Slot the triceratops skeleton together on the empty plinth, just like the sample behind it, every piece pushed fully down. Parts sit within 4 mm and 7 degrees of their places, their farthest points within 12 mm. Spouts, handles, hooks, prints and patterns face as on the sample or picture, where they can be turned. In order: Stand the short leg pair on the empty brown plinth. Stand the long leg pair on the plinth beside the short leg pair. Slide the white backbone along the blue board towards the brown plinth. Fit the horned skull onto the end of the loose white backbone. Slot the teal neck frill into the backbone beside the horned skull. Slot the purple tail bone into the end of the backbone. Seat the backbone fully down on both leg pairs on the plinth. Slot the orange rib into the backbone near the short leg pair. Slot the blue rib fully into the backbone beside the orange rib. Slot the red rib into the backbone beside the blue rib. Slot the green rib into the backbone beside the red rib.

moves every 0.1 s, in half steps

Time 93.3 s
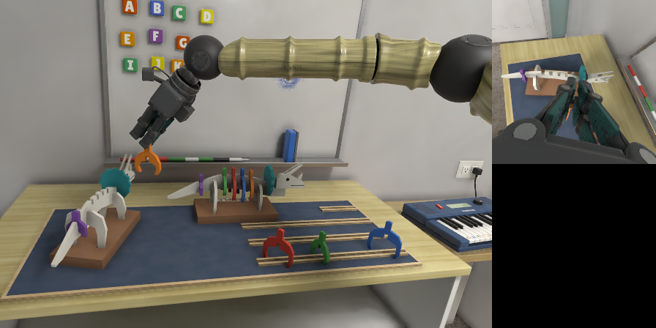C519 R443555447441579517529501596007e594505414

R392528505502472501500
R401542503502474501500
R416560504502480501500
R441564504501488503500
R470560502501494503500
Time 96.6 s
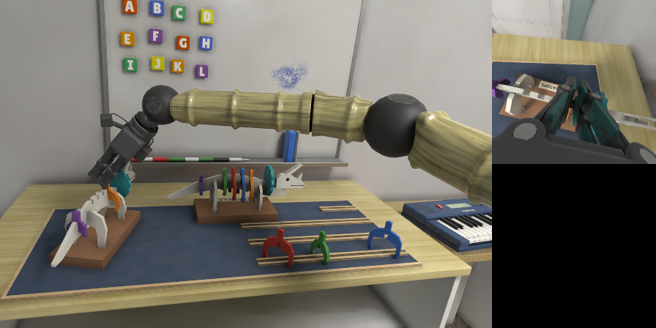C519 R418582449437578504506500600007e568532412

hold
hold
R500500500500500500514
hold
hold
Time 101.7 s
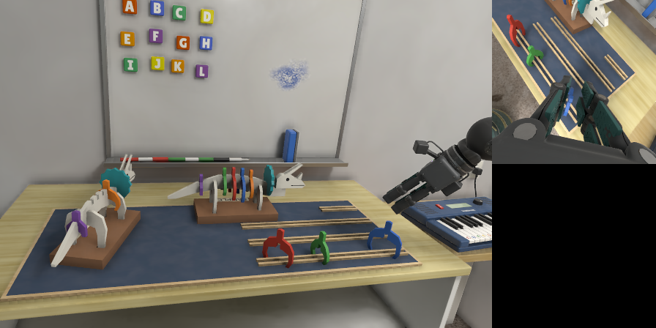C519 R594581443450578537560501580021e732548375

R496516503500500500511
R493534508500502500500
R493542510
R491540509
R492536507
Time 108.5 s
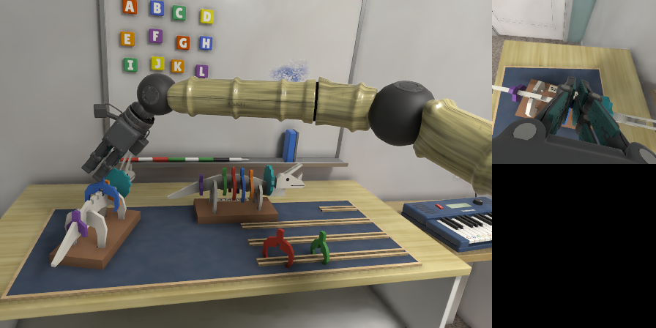C519 R418575442438578504507500600007e569527411

R500540500
R497546501
R497544501
R496544498
R496536498
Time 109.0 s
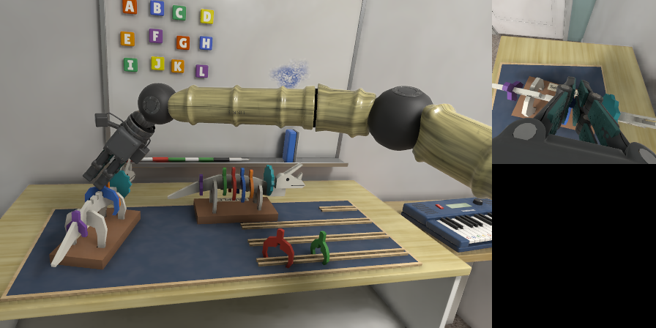C519 R418581442438578504507500600008e569529412

R496526498
R496510500
R497498501
R498494499
R498494499
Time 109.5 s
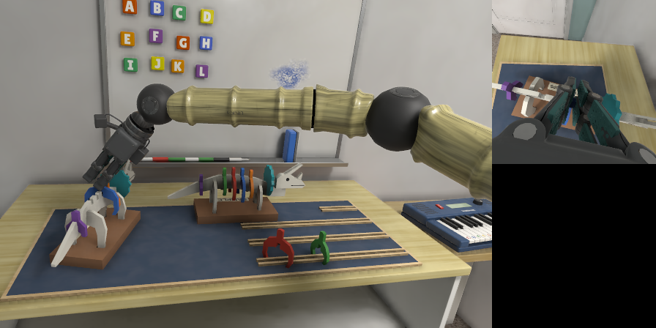C519 R418581443439579504506500600007e569529412

hold
hold
hold
R500498500500500500500
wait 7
R500498500500500500511
hold
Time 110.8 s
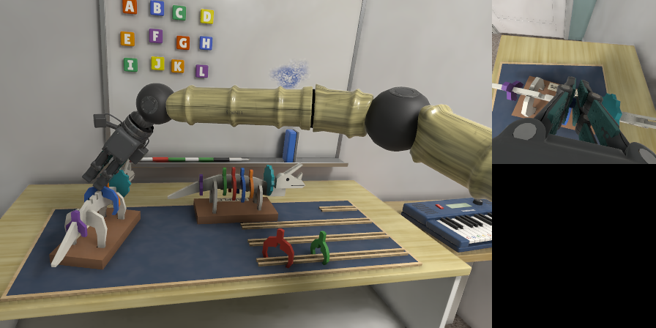C519 R418581443439579503506501600009e568529411

hold
R501502498
hold
hold
hold
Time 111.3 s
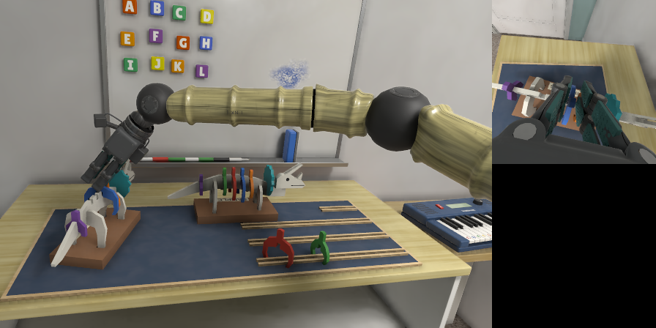C519 R418581443439579503506501600018e569529411

R498496499500500496500
R497488501500500491500
R497482501499500486500
R496482498499500481500
R496482498499500481500
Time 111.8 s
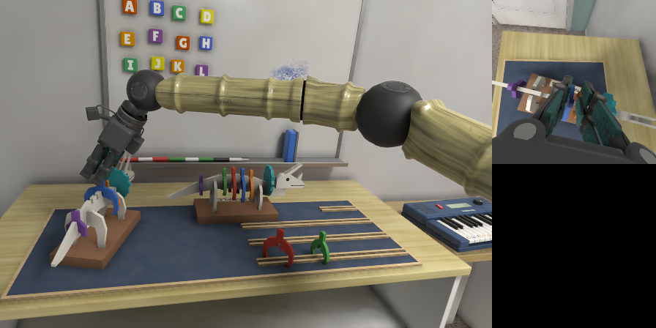C519 R417577443449586502506501600018e562527407

R496482498500500479500
R497486501500500479500
R496490498499500481500
R498494499501500482500
R500496500502500480500
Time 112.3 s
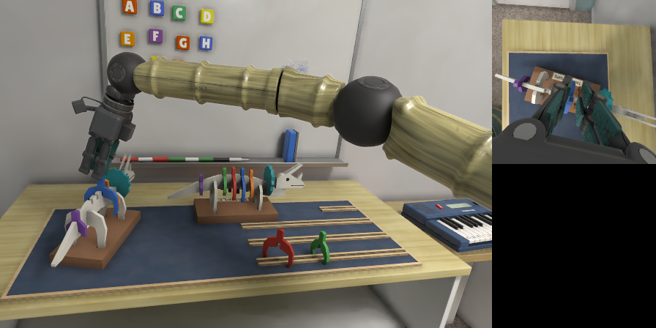C519 R417574443465594502506501600018e549525398

R500496500500500479500
R498496499500500479500
R498496499501500482500
R500496500500500484500
R500496500499500486500
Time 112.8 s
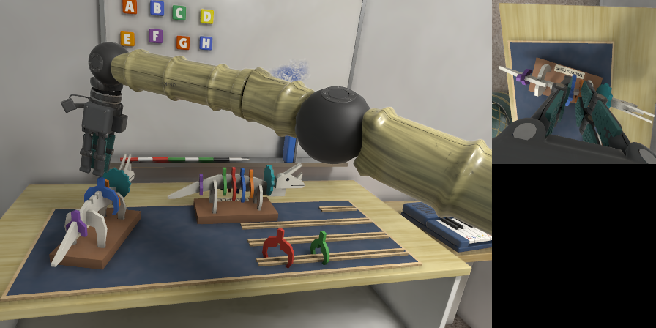C519 R417573443481598500506501600018e532529383

R499498497501500489500
R498500495e461518454
Re484508480
hold
hold
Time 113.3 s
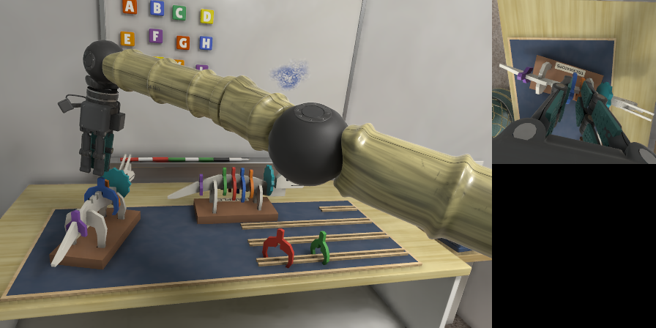C519 R417573443484599501506500600018e521534371

hold
hold
hold
R500500500500500500482
hold
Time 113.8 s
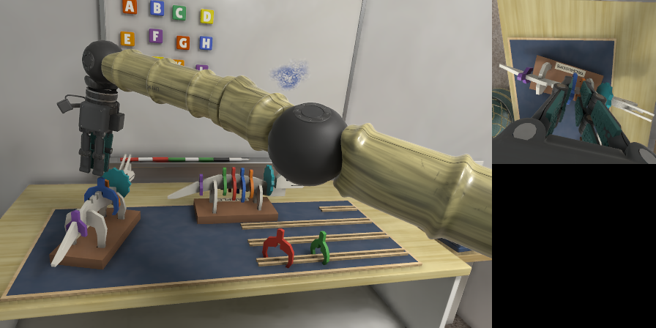C519 R417573443485599501506500600016e521534371

hold
hold
R499502497
R499508497
R496514498e505504507
R496518500e510502515
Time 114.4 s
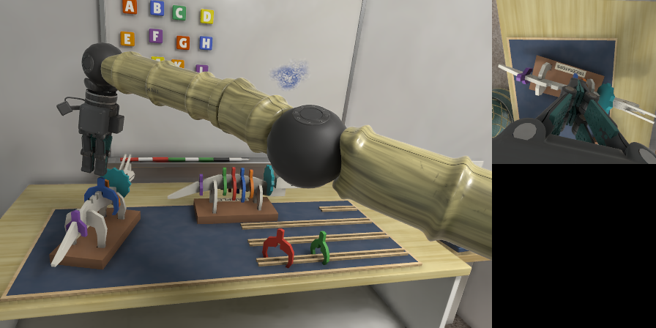C519 R416575442485599501506500600000e522534372

R499518502e508504514
R499520502e508508511
R498526499e508506515
R497534501
R496544503
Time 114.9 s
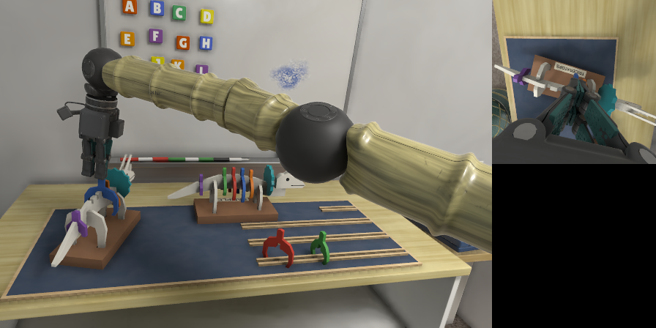C519 R417577442485599501506500600000e524534375

R495552502
R496542503
hold
R495536502
hold
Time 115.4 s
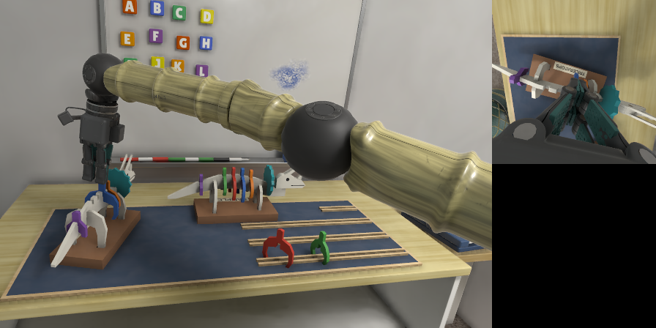C519 R417580442485599501506500600000e526534378

hold
R495516502
R494498503
R494490506501500507500
R499484502501500514500
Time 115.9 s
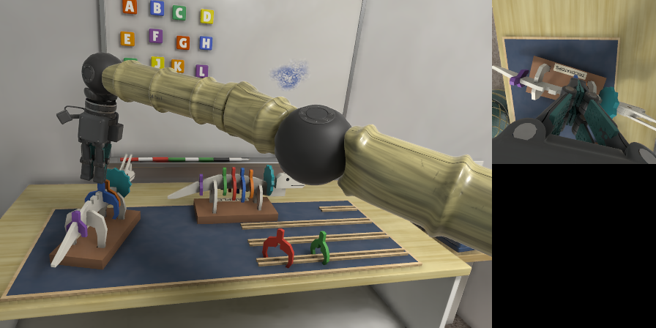C519 R415579443483599501506500600000e527533378

R511478504500500516500
R507482499500500513500
hold
hold
hold
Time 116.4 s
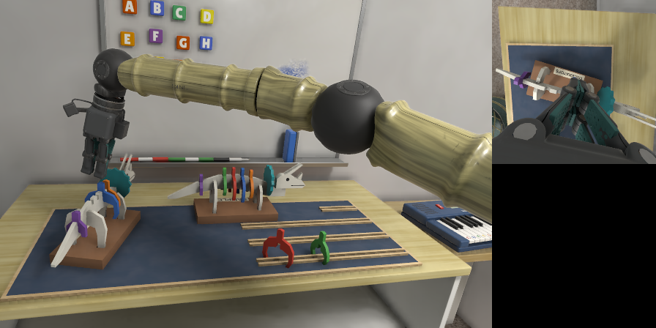C519 R416576442475597501506500600000e539526390

hold
hold
R521488495499502502532
R545480493
R570478493502506505500
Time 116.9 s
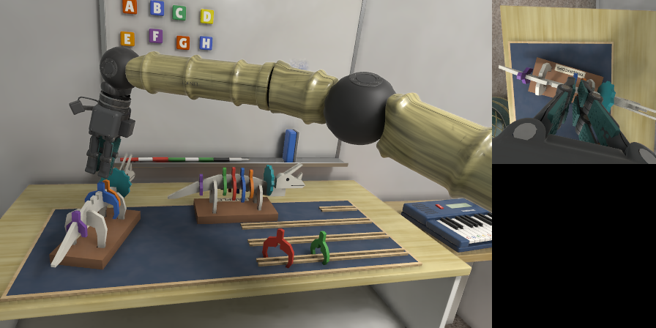C519 R421574442474596502507500600019e547522396

R582484488501510507500
R593488484499512511500
R603488483500512513500
R610490482500514513500
R611492481500514512500
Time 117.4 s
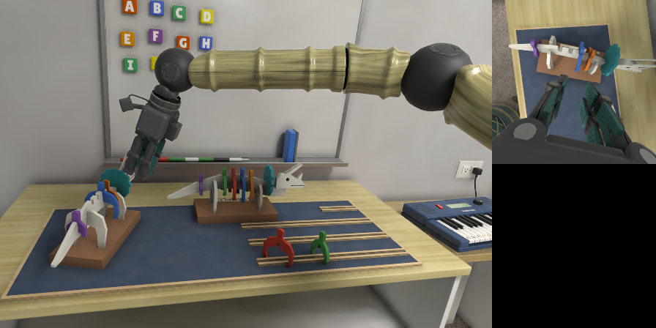C519 R447570438464593507518500598032e585508413

R609494480500514512500
R608494481500514512500e630476521
R610494482502514513500e628480513
R608496481503514511500
R608498481503514511500
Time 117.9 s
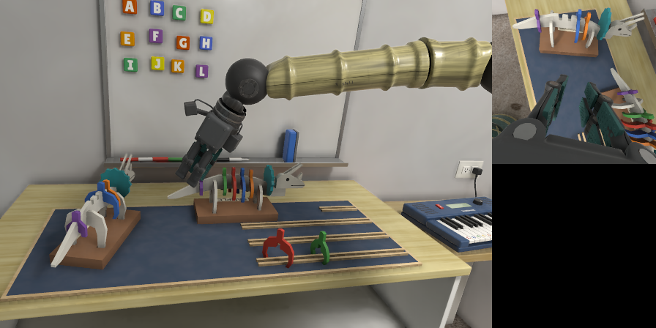C519 R477569432454588516532499595032e621500417

R607498483503514511500
R610502482503514511500
R610504482503514511500
R607510483503516511500e617514486
R608516486506516510500e615526485
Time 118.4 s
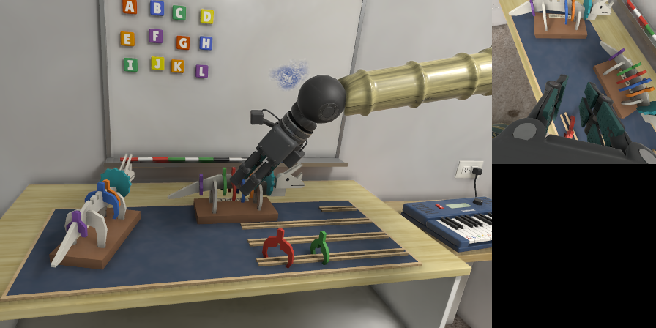C519 R506570427447581526545500589032e654500414

R600526488506514510500
R592540491504512509500
R564548496503508506500
R530550500
R506536501500502500500
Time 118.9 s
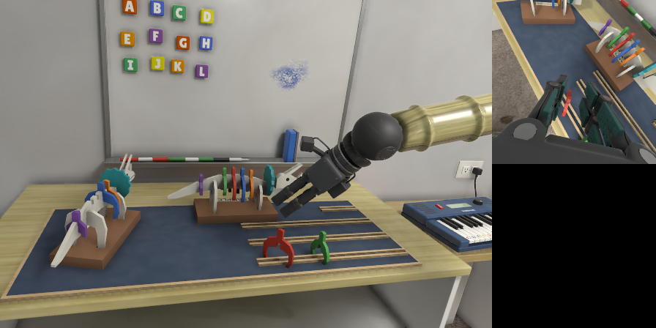C519 R527580426444575535553500585032e675509411

R500516500
hold
hold
R497500501
hold
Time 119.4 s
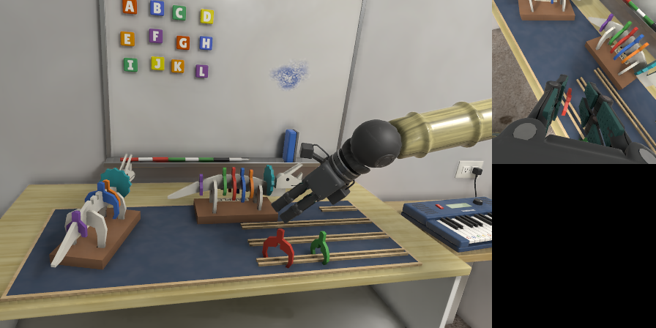C519 R527582426444575535554500584032e674510411

hold
R496500498
hold
hold
hold
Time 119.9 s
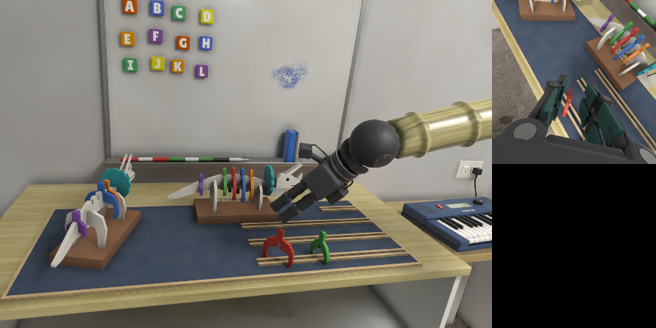C519 R526582426444575535554500584032e674510411

R495516502499500497500
R490532506498500495500
R487542507498500495500
R487540507497500496500
R491534504499500497500
